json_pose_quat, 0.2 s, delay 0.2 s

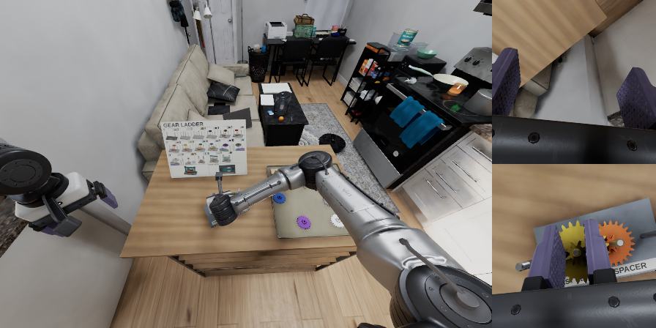R 553 -179 132, 67 -23 -70, -33 -94 0, 21. L 585 137 376, 0 0 -100, 0 100 0, 94. Base. Head -40 50. Camera 219 -49 750, 49 -41 -77, -64 -77 0
{"right": {"position": [0.553, -0.179, 0.132], "rotation": [0.064, 0.910, -0.156, 0.379], "gripper": 0.021}, "left": {"position": [0.585, 0.137, 0.376], "rotation": [0.000, 0.000, -1.000, 0.000], "gripper": 0.094}, "base": [0.000, 0.000, 0.000], "head": [-0.697, 0.872]}

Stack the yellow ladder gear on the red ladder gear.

{"right": {"position": [0.552, -0.179, 0.091], "gripper": 0.000}, "head": [-0.696, 0.872]}
